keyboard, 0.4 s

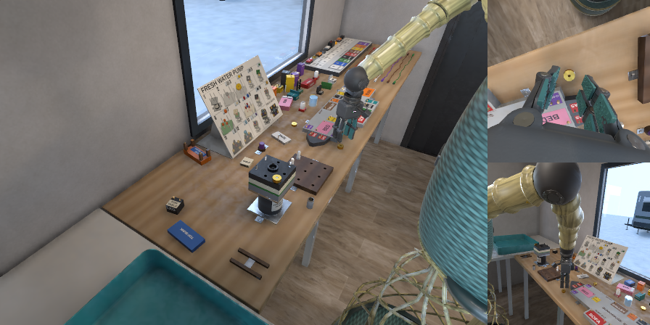R 398 674 1022, 0 100 0, -93 0 -36, 42. Base. Camera 744, 0 63 78, 100 0 0

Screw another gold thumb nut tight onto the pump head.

> a1 f21 s3
